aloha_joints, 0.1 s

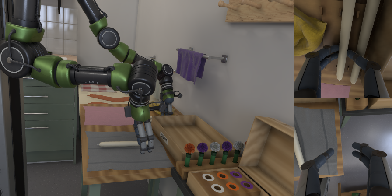R joints 22 -15 109 36 -101 65, 377 -271 105, 17 -7 -98, 8 -99 9, 45, tips 0 -31 146, 12 31 146, -12 31 146. L joints 3 27 43 42 -72 74, 613 180 23, 7 1 -100, 5 -100 0, 19, tips 0 18 144, 12 -18 145, -12 -19 146. Torso joints 754. Camera 199 -919 455, 25 93 -28, 97 -23 10
[0.055, 0.476, 0.742, 0.741, -1.255, 1.288, 0.15, 0.000, 0.018, 0.144, 0.012, -0.018, 0.145, -0.012, -0.019, 0.146, 0.378, -0.267, 1.911, 0.623, -1.766, 1.131, 0.35, 0.000, -0.031, 0.146, 0.012, 0.031, 0.146, -0.012, 0.031, 0.146, 0.754]

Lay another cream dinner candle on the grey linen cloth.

[0.052, 0.474, 0.742, 0.745, -1.251, 1.287, 0.02, 0.000, 0.012, 0.142, 0.012, -0.012, 0.144, -0.012, -0.014, 0.144, 0.379, -0.268, 1.911, 0.624, -1.767, 1.131, 0.35, 0.000, -0.032, 0.146, 0.012, 0.031, 0.146, -0.012, 0.031, 0.146, 0.754]
